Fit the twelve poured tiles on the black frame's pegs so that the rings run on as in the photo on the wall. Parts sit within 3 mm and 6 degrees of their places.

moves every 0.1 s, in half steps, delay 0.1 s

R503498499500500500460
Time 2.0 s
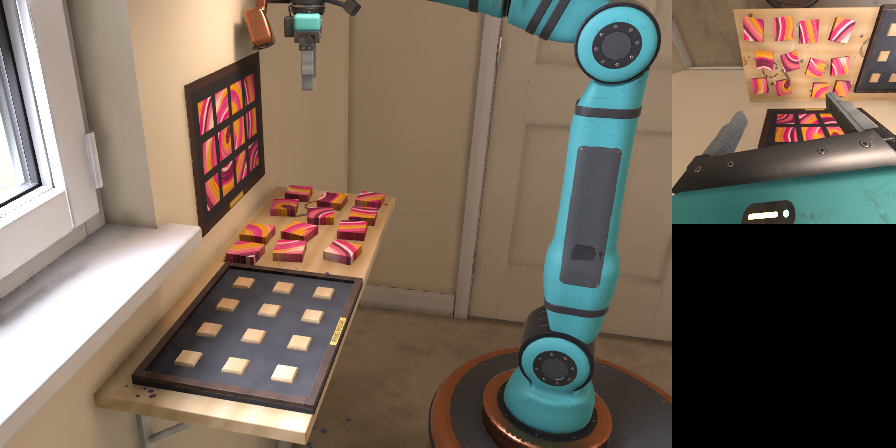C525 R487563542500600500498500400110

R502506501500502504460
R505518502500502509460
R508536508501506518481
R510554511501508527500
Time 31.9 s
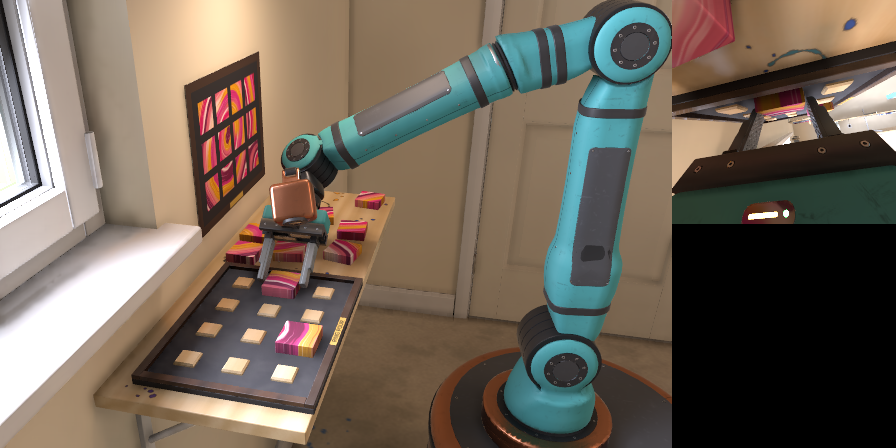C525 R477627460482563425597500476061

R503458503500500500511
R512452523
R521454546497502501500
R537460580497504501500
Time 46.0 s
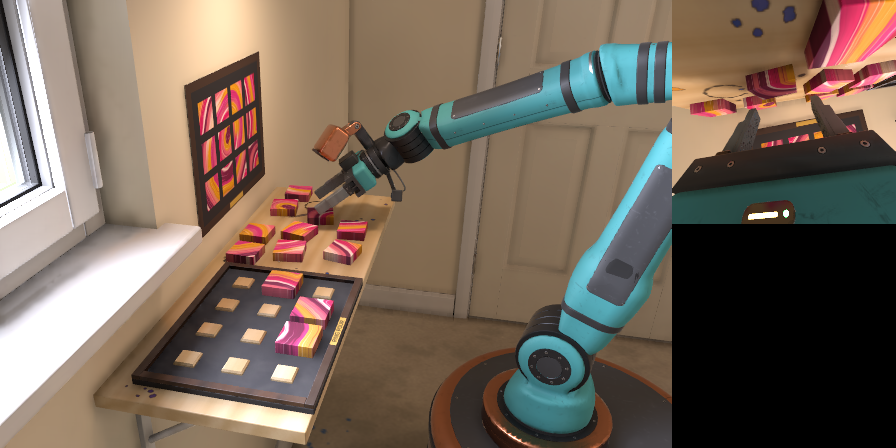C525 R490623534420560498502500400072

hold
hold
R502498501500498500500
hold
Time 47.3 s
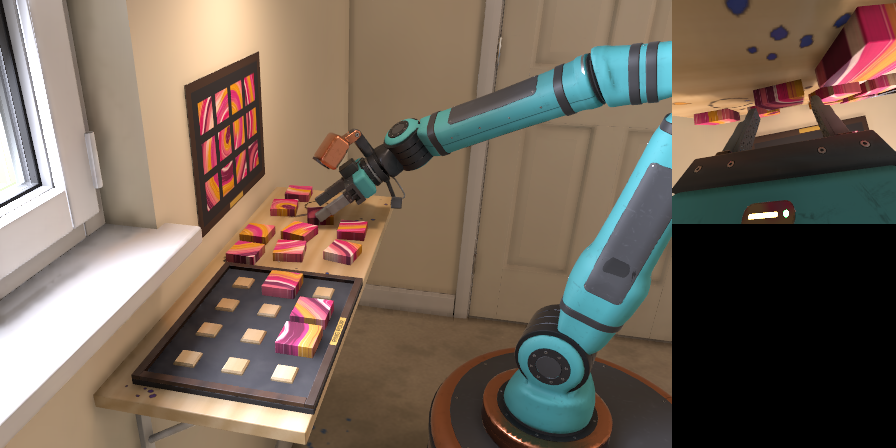C525 R491628535420560498503500400072

hold
hold
R500498500500500500460
R500498500500500500460
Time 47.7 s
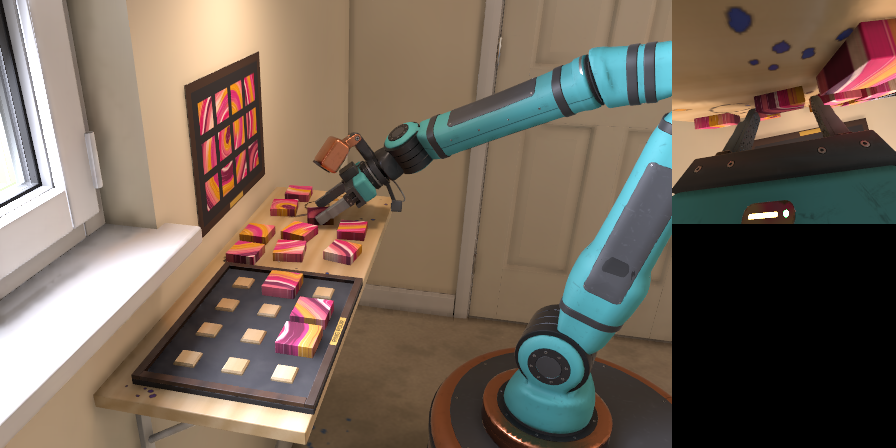C525 R491629535420560497503500400072

R500498500500500500460
R503498499500500500490
R503498499500500500490
R503498499500500500490
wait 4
R502490501
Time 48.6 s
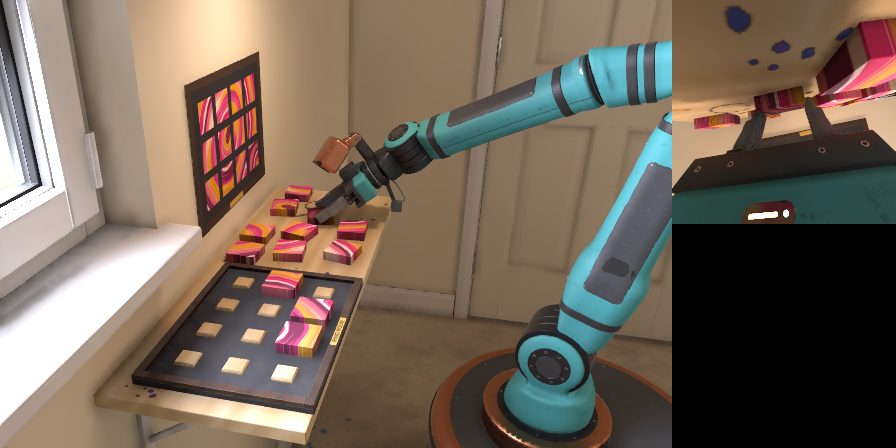C525 R491629535420560498503500400054

R502480501
R502466501
R502456496
R502452481502492501500
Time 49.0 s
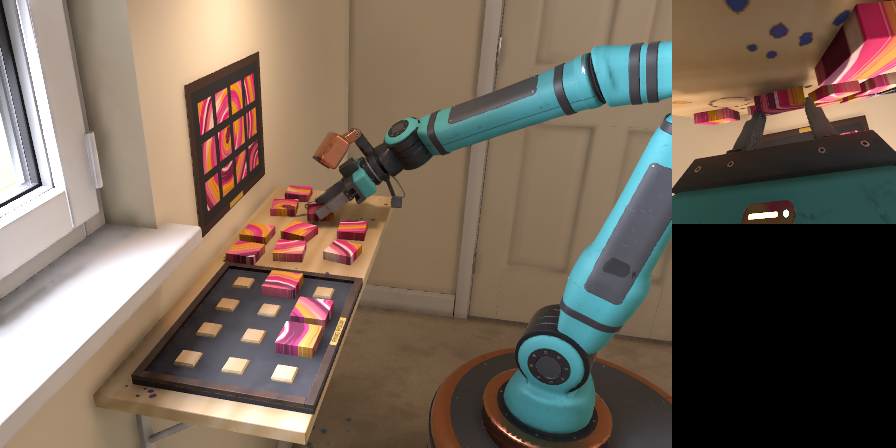C525 R491627535420560497503500400054

R503452462501484503500
R503458438501472503500
R506464417499460502500
R505472404499454502500
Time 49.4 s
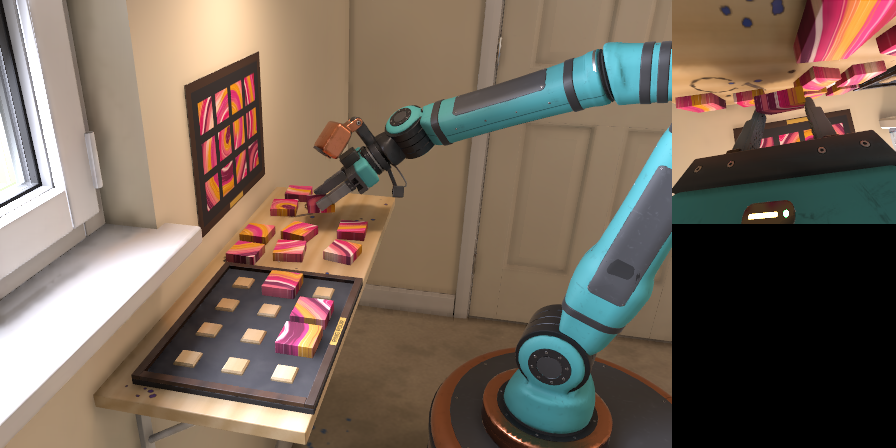C525 R491620529420560491512501401054

R505478398497450503500
R505482393497450503500
R505484393497448501500
R505488393499448502500
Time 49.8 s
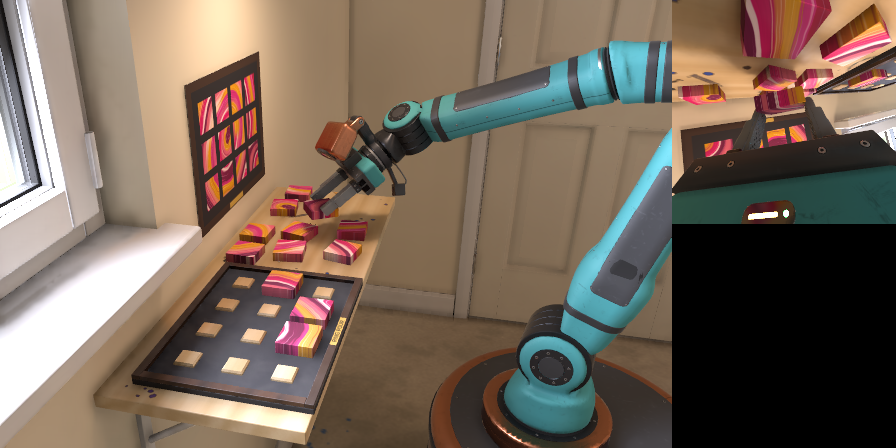C525 R491617514425559471536500407054

R507490394499448502500
R508492392497448501500
R508494392498450499500
R507496394498450499500
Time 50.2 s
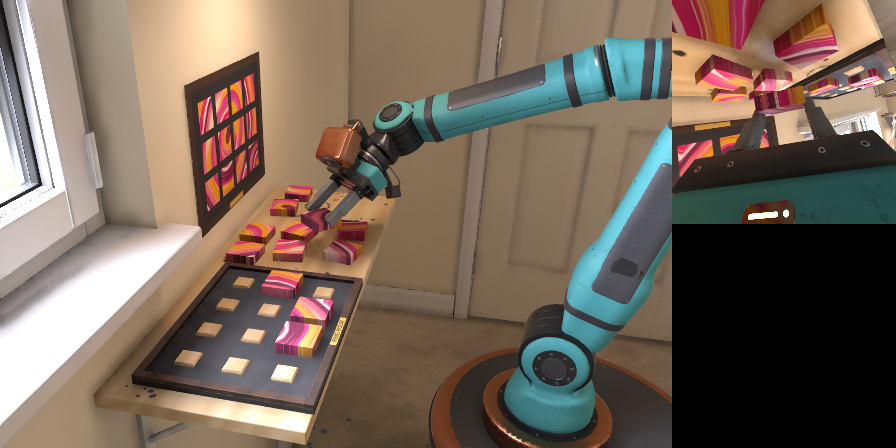C525 R492615497435559452560501420054

R507498394498450499500
R507500394498448499500
R507502394500448500500
R507504394500448500500
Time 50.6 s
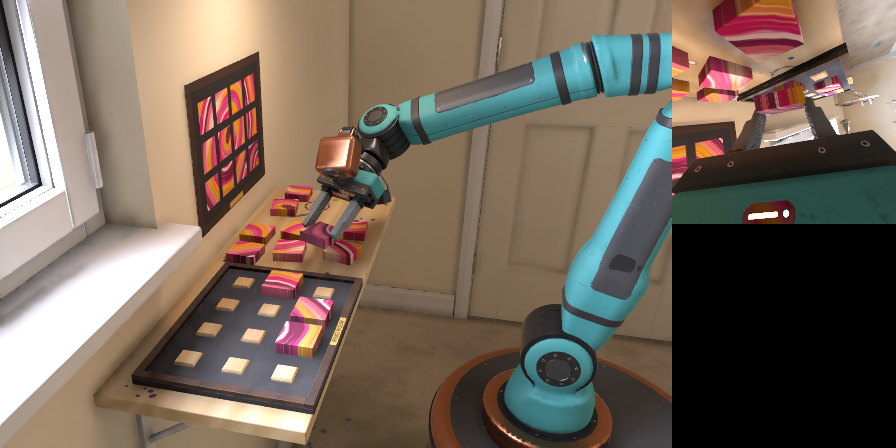C525 R493615481450559437579500438054

R509506395500450500500
R507510398501452498500
R508514407501454498500
R505520424501462498500
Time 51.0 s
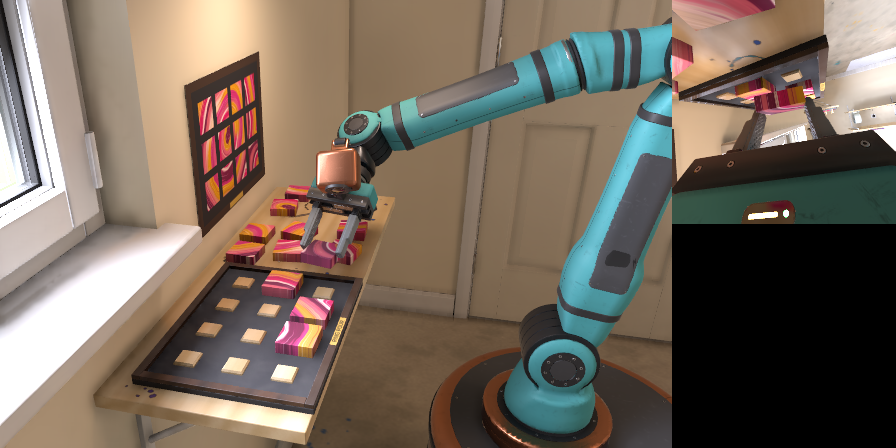C525 R494617465468560427592501461054

R505524443500472500500
R504518465498482499500
R504510482
hold
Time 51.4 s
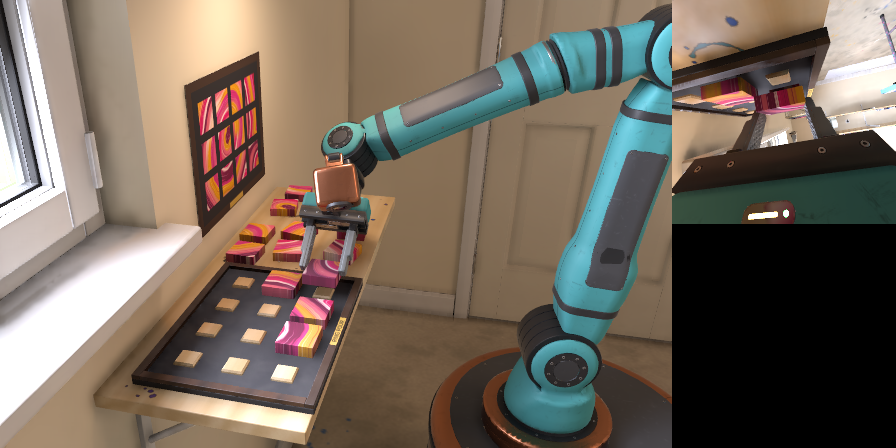C525 R494620456480560423597500475054

hold
hold
R502510501
R502522501
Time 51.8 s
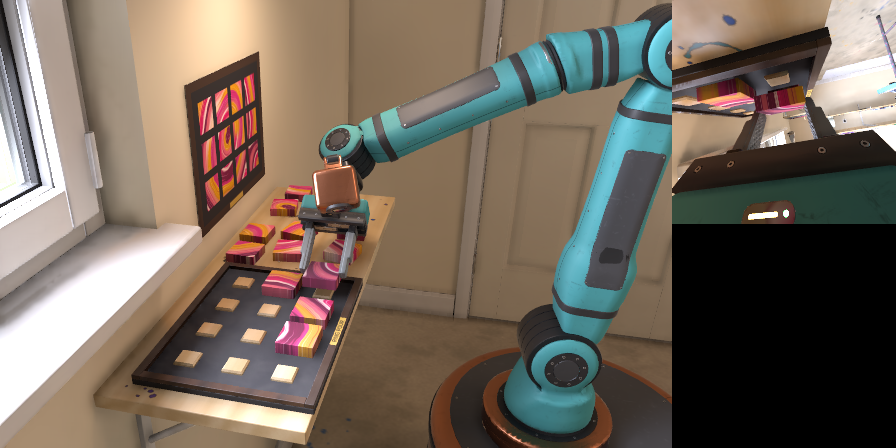C525 R494621456481560422597500476054

R502528501
R503526499
R503522499
R503516499
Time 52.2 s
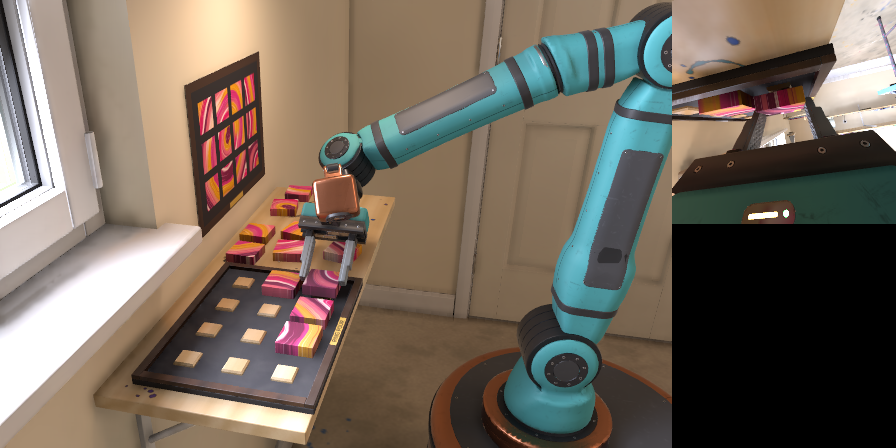C525 R494625456481560422597500476054

R502512501
R502510501
hold
hold
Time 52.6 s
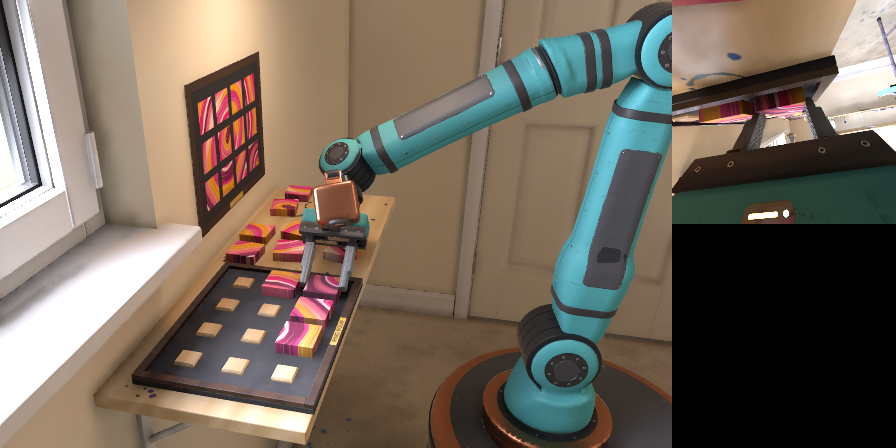C525 R494627456481560422597500476054

hold
R500500500500500500510
R500500500500500500504
hold
hold
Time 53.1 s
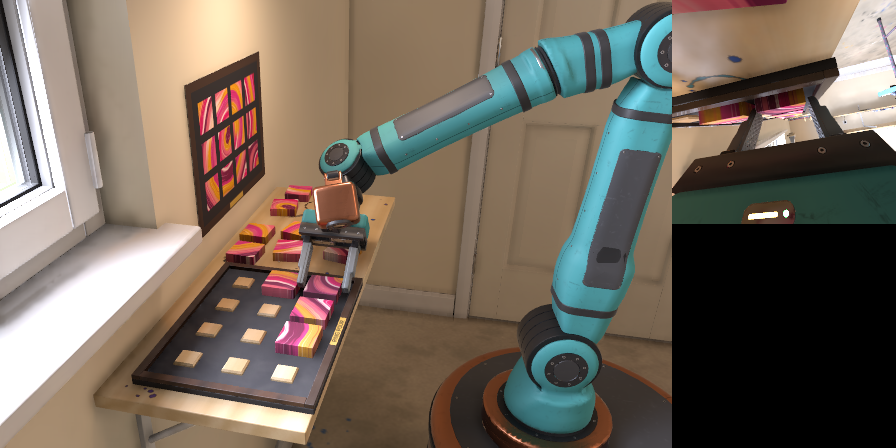C525 R494627456481560422597500476064

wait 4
R503490499
R503480499
R503466499
R503456503502500501514
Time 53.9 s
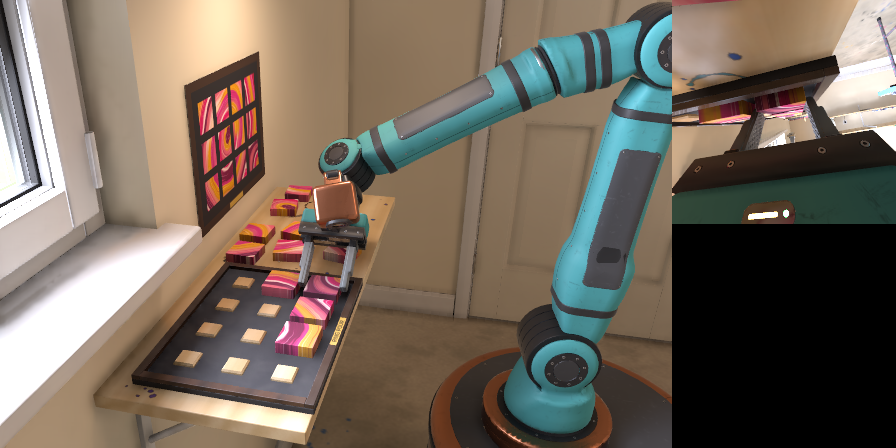C525 R494627455481560422597500476058

R505450518500504500500
R511448540499506502500
R518454573499512502500
R525466603499516502500
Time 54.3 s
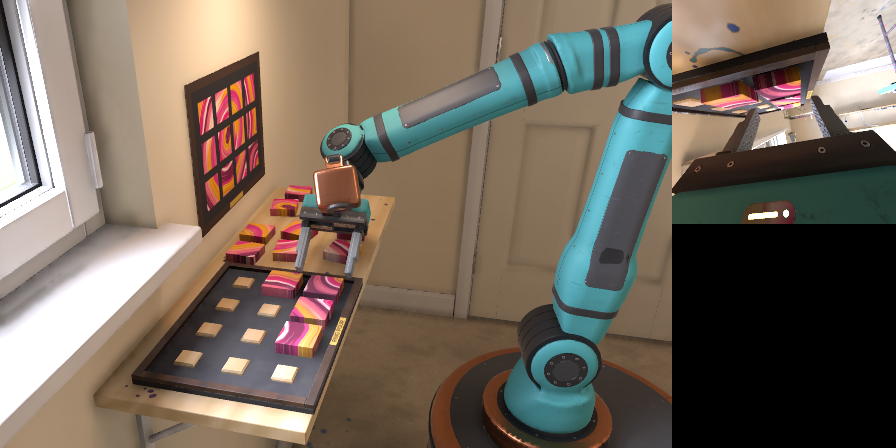C525 R495620458480560423597500475072

R531484625500520500500
R533500634503520499500
R530518631505520498500
R529532619508518497500
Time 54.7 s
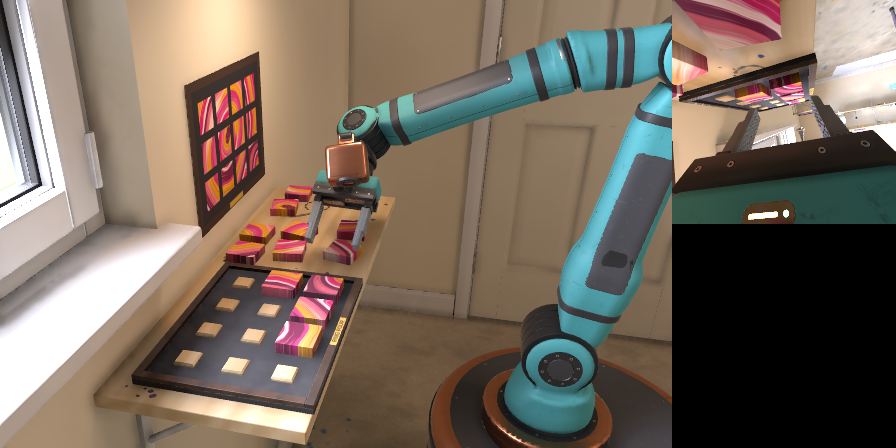C525 R498616475473560424594500466072

R524542591506514496500
R519544563505510498500
R511534535
hold
